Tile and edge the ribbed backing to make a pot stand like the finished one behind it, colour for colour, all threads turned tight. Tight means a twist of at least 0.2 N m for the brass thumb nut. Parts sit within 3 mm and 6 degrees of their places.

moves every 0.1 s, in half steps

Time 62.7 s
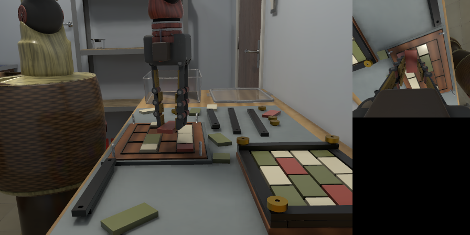C513 R497537428500600499405501531035e444389474

R462504602501474501500
R462506602501474501500
R465512596501474501500
R469516586501476499500
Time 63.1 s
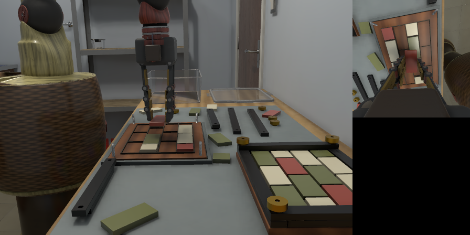C513 R490539448500600499401500513035e440385485

R476522563501482499500
R486524536503488500500
R493518516501494501500
R497512503
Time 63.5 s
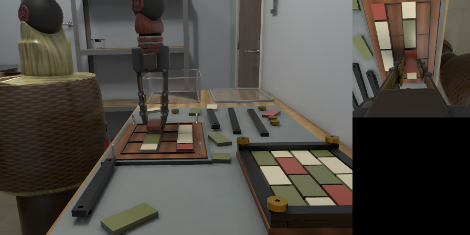C513 R486544457500600500400500503035e441386487

hold
hold
R499496501
hold
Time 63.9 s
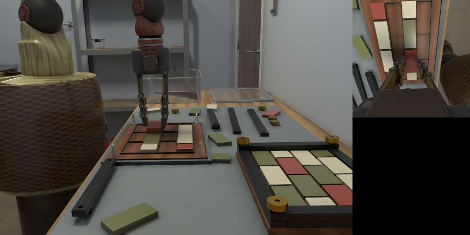C513 R486545457500600500400500503035e441386487

R499498501
hold
hold
R497504500
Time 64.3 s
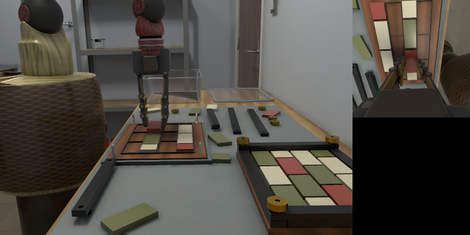C513 R487545457500600500400500503035e441386487

R497510500
R497510500
R499504501
R497504503
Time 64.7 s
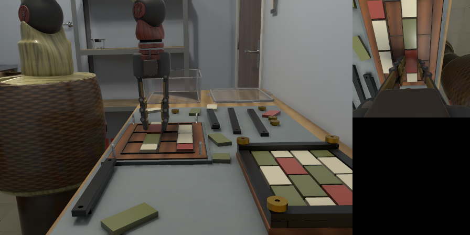C513 R487547457500600500400500503035e442387486

R497504503
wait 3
R497496500500500500510
R497496500500500500509
hold
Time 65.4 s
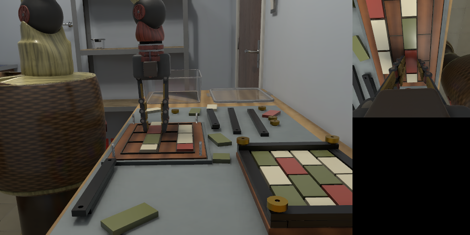C513 R487548457500600500400500503035e443388485

hold
hold
R497498503
hold
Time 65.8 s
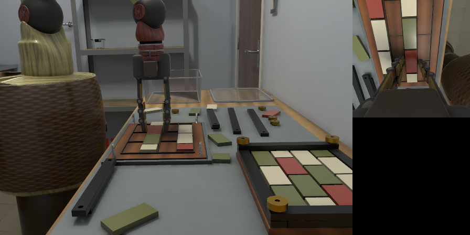C513 R487548457500600500400500503044e443388485

hold
hold
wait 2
R497476500
R499456499
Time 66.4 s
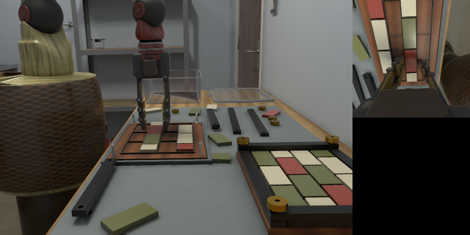C513 R487546457500600500400500503044e442387486

R504442493500488500500
R510444487500476500500
R520452475500466500500
R529466467500462500500
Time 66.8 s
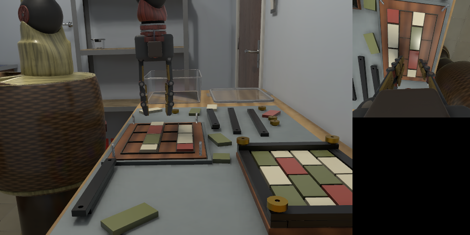C513 R490536453500600500401500485044e438383488

R536474459500460500500
R535480456500460500500
R535482456500460500500
R534486458500460500500
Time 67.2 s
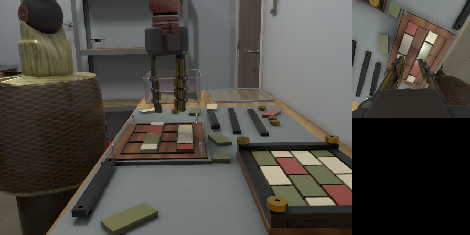C513 R498533444500600501409500458044e441384484

R535490456499460499500
R535492456499460499500
R535492456497460500500
R535492456497460500500
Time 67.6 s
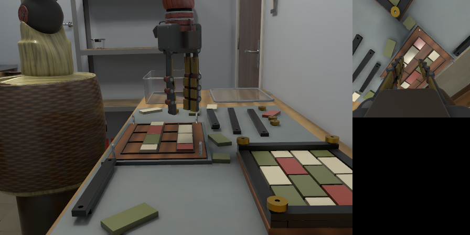C513 R505532435500600500425500434044e445387480

R537494455499462499500
R537496455499462499500
R535500456499460499500
R535500456500460500500
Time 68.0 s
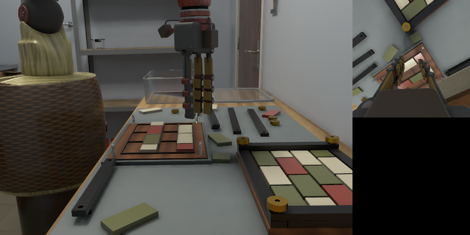C513 R513532426500600500447500415044e450392474

R535502456500460500500
R537504458499460499500
R536510459499460499500
R533512459499462499500
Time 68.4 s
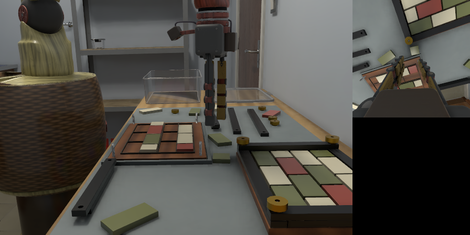C513 R520533418500600501469500405044e456398468

R524522468499466499500
R516526480499474499500
R507520490499486499500
R500508497
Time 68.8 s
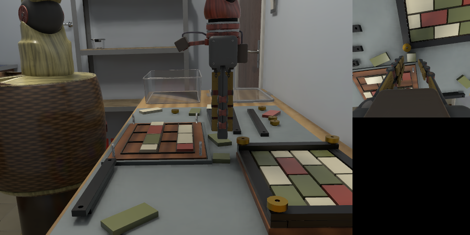C513 R525539412500600500488500401044e460404464

R497502500
hold
R499498501
hold
hold
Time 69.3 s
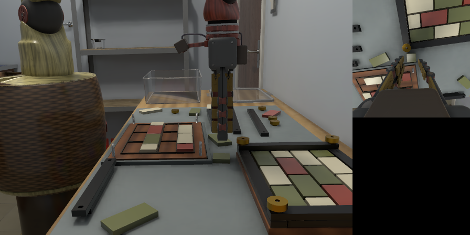C513 R525540413500600500488500401044e460404464

hold
R499508501
R500522500
R499536501500502500500
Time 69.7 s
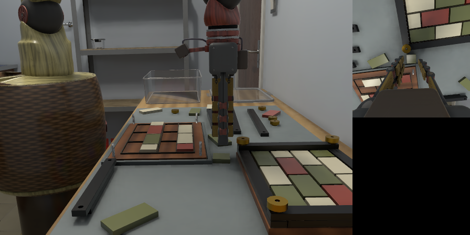C513 R525543412500600500488500401044e461406463

R499538501
R496536502
R497528500
R496518502
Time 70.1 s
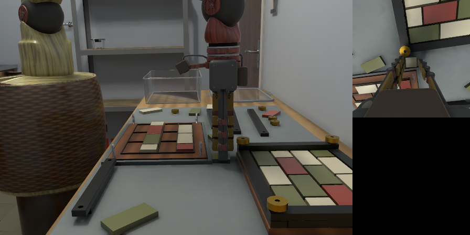C513 R525551412500600500487500401044e464410462

R497510503
hold
R499498501
R499496501500500500478
hold
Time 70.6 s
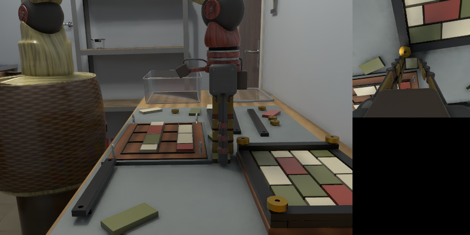C513 R525552413500600500487500401044e464411461

hold
R497494500
hold
hold
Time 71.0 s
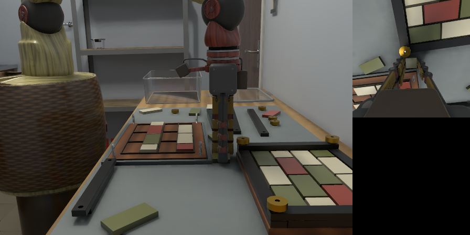C513 R525551412500600500487500401035e464411461

hold
hold
hold
hold
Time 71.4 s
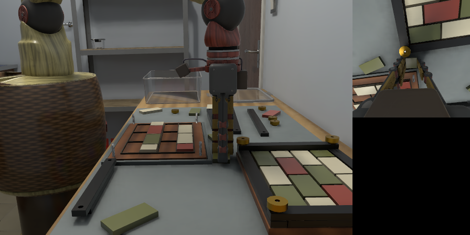C513 R525552412500600500487500401035e464411461

hold
hold
R499478501
R497460506
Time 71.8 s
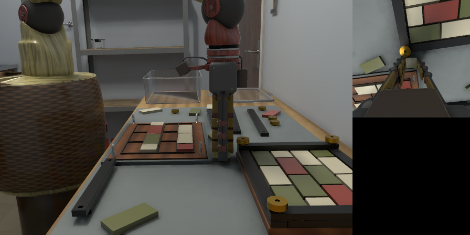C513 R525549412500600500487500401034e464411461

R491442527499498499500
R479442554500496500500
R474448580500496500500
R472462594501496501500
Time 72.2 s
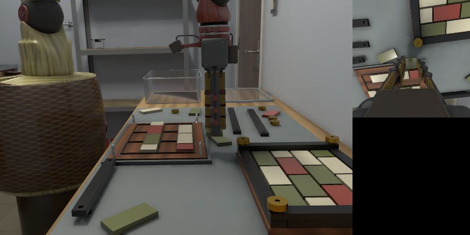C513 R522539424501600499489499401034e458400469

R469478600501494501500
R471486601
R469492603501496501500
R468496604501496501500
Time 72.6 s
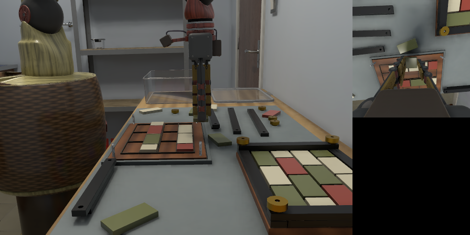C513 R516537445500600499492499400034e453392481

R466500603503494500500
R468506601503494500500
R470512596
R473520587501496501500
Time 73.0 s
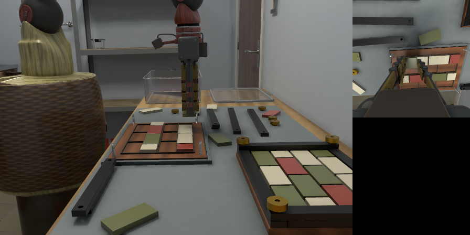C513 R509539465500600499495499400034e450388491

R481524561
R487526534
R495520511501498499500
R497512503
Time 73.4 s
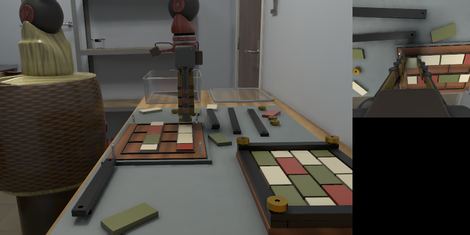C513 R508544471500600500497500400034e451389493

hold
R497500503
R497498503
hold
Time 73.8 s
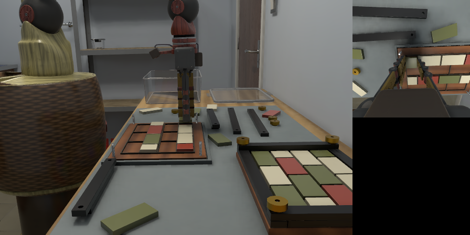C513 R508545471500600500497500400034e452389493

hold
R497500500
R497506500
R497508500
R499506501
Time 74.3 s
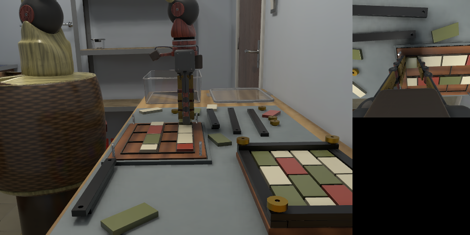C513 R508547471500600500497500400034e453390493

hold
hold
hold
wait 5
R497496500500502500510
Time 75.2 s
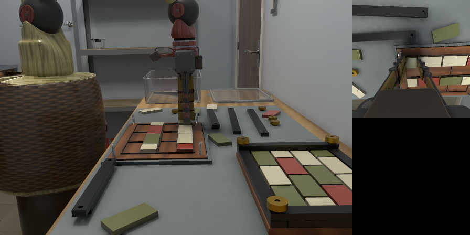C513 R508547471500600500497500400034e453391493

R497496500500502500509
R499496501500500500500
hold
hold
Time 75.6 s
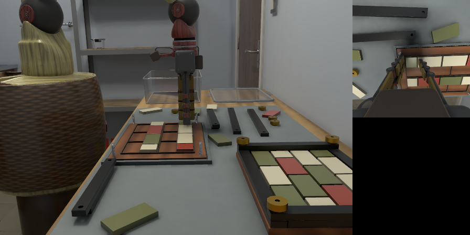C513 R508547471500600500497500400044e453391493

hold
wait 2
R497480500
R497460503500500500540
R499436513500502500540
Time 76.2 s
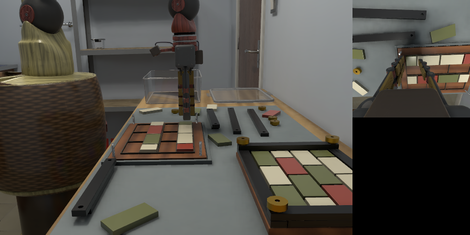C513 R508542471500600500497500400044e451389494

R499426527500502500540
R507436556500504500540
R511460585500504500540
R513484603501506501540
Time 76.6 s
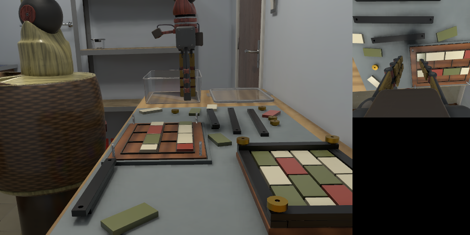C513 R510532484500600499494499400055e444382501

R516492606501506501537
R515502604503506500500
R515508604501506499500
R512520604501506499500
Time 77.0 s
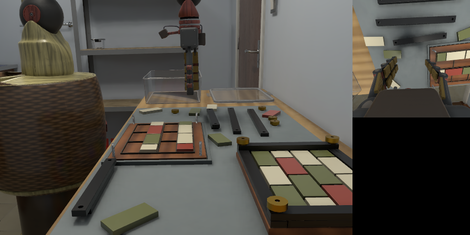C513 R513533505500600499489499401088e446382510

R513528600503504500500
R511542587503504500500
R509552569503504500500
R504552542503504500500
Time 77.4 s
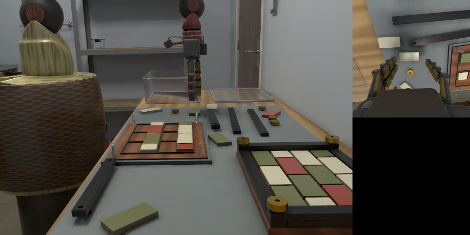C513 R515540520499600499487499401088e453387518

R502540518
R499526504501502499500
R497514500
R499506499
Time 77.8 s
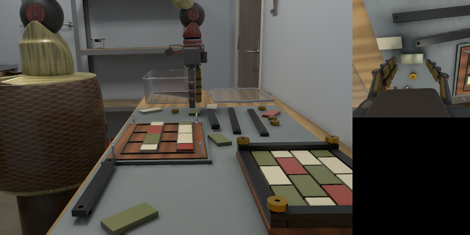C513 R515547523500600500485500401088e457390519

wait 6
R499498499
hold
hold
hold
